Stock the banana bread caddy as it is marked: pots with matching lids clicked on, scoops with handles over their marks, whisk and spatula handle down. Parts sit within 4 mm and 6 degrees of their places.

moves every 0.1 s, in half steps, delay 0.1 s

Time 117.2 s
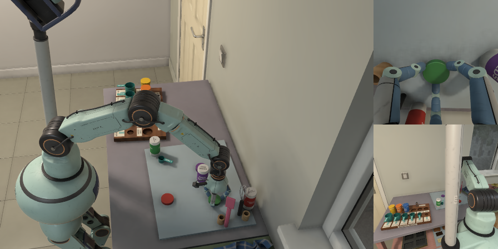C542 R542821497500600500528500596047t500470645i528515646m473516646e473707506

Ri465482480
R500496500
R494476500
R489454499
R470432499
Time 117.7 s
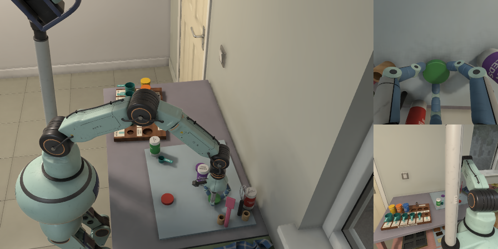C542 R541818496500600500528500596047t500470645i527516646m472516646e472706506

R450424503
R432426513
R424438525
R420448539
R421458549
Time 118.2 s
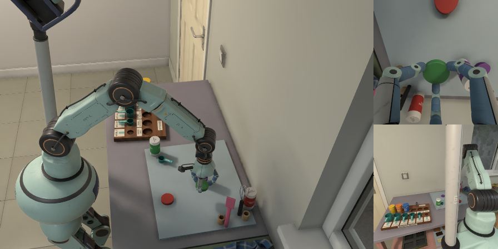C542 R526799500501600500529500596047t500470645i527516646m472516646e458686508

R423464560
R428470567
R433478575
R437484580
R438486584
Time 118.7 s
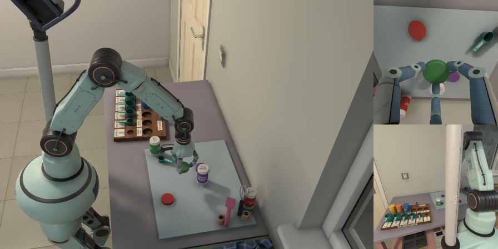C542 R506791518500600500528500596047t500470645i527516646m472516646e441672516

R441488585
R444492585
R442494586
R443498588
R445502586
